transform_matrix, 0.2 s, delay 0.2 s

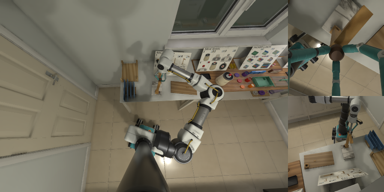R 551 28 331, 0 -1 -100, 39 -92 0, 24, tips 0 -18 199, 17 10 199, -15 9 199. Base. Camera 46 14 1131, 34 12 -93, 33 -94 0
matrix: 0.921 0.390 -0.004 0.551 0.390 -0.921 -0.005 0.028 -0.005 0.004 -1.000 0.331; gripper: 0.024; thumb: 0.000 -0.018 0.199; index: 0.017 0.010 0.199; middle: -0.015 0.009 0.199
base: 0.000 0.000 0.000

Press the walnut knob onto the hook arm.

matrix: 0.921 0.390 -0.004 0.552 0.390 -0.921 -0.006 0.028 -0.006 0.004 -1.000 0.329; gripper: 0.009; thumb: 0.000 -0.007 0.195; index: 0.000 0.000 0.193; middle: 0.003 0.000 0.193
